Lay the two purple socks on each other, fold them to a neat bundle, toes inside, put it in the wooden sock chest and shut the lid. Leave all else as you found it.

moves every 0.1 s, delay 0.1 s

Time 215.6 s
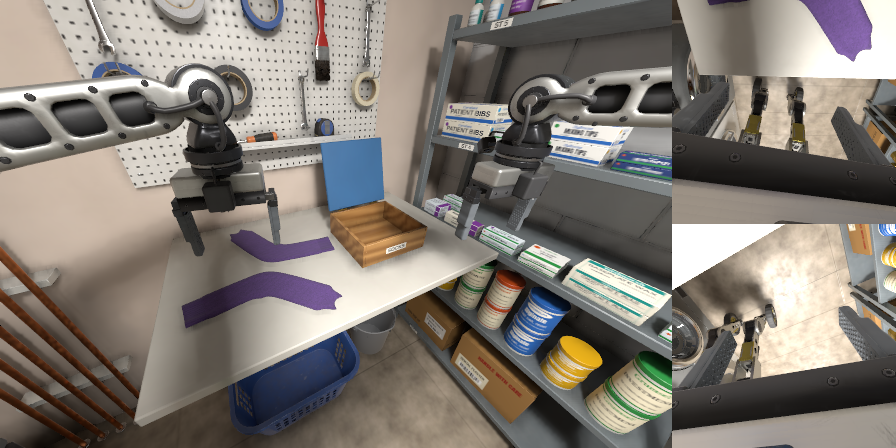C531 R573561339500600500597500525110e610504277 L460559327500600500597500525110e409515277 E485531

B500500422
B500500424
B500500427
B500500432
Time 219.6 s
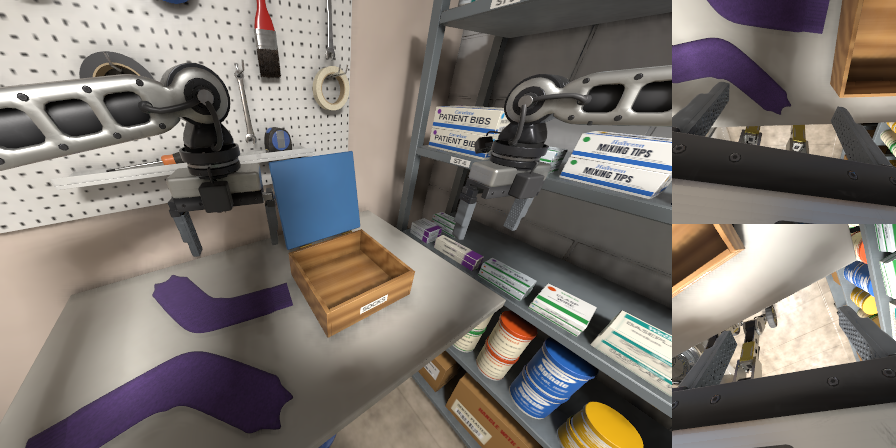C531 R572561339500600500597500525110e609503278 L460559326500600500597500525110e408515277 E485531

B502500559
B502501551
B502501542
R501500500 B502500533
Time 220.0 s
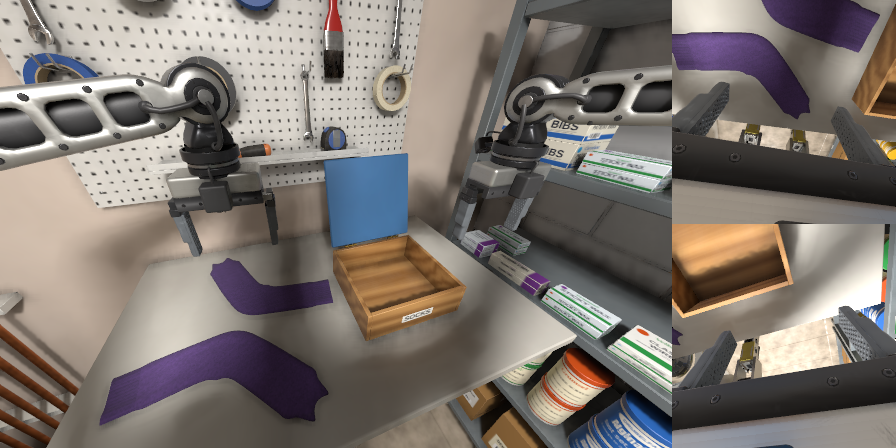C531 R572561339500600500597500525110e609503278 L460559327500600500597500525110e408515277 E485531

L501500501 B501499523
B501500512
R501500499 L502500500
hold
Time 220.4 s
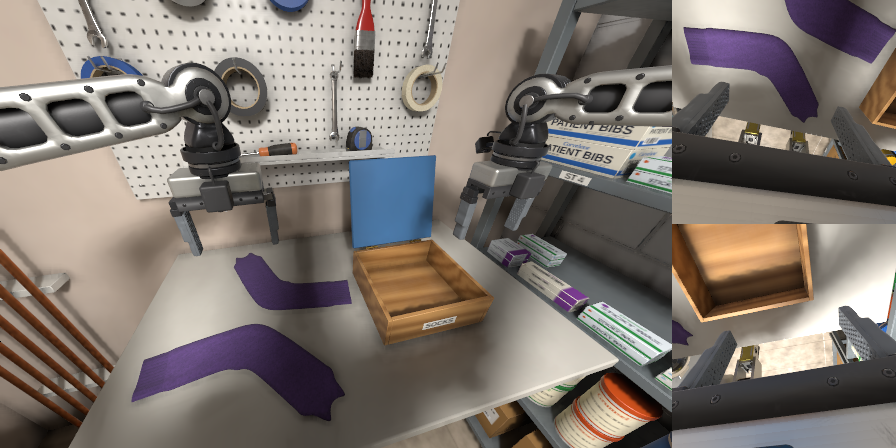C531 R572561339500600500597500525110e609503278 L460559327500600500597500525110e408515277 E485531

hold
hold
hold
E501502
E508517
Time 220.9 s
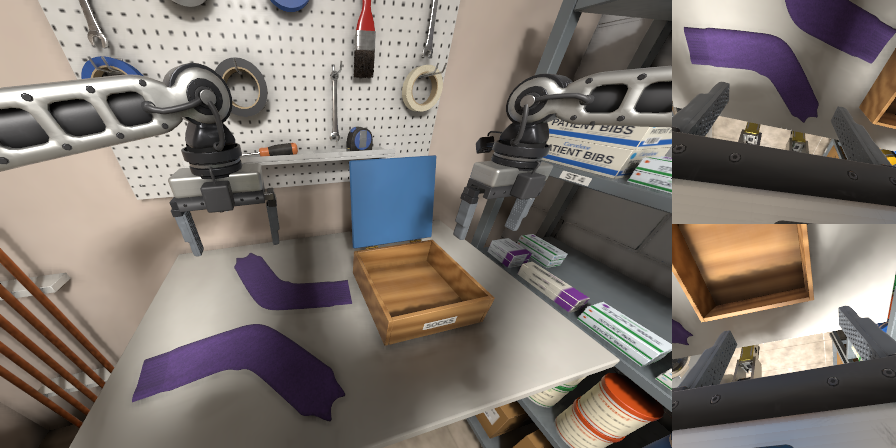C531 R572561339500600500597500525110e610503277 L460559327500600500597500525110e409515277 E485531

E518541
E526558
E525556
hold
